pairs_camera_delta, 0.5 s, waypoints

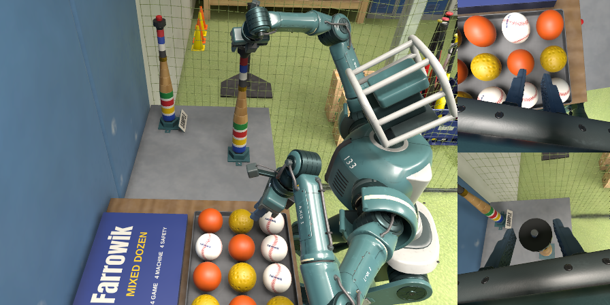R 50 -346 1241, -15 7 99, 98 -11 15, 59. L 73 148 950, -42 58 70, 34 -62 71, 24. Base. Camera 1030, 2 -75 -66

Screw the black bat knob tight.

R: position x=-2 y=+1 z=-1 rotation rx=+0.3 ry=-30.7 rz=-27.2 | L: position x=+0 y=+0 z=+0 | base forward=+0 left=+0 turn_left=+0.0
